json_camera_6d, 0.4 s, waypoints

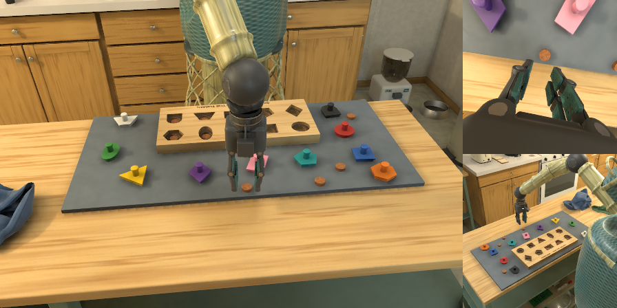R 32 52 879, 2 80 60, 100 1 -5, 36. Base. Camera 645, -2 -80 -60
{"arm": {"position": [0.032, 0.052, 0.879], "rotation": [0.051, -0.604, 0.795, 0.998, 0.013, -0.054], "gripper": 0.036}, "base": [0.000, 0.000, 0.000]}

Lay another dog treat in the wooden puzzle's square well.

{"arm": {"position": [0.034, 0.073, 0.918], "rotation": [0.051, -0.603, 0.796, 0.998, 0.012, -0.054], "gripper": 0.036}, "base": [0.000, 0.000, 0.000]}
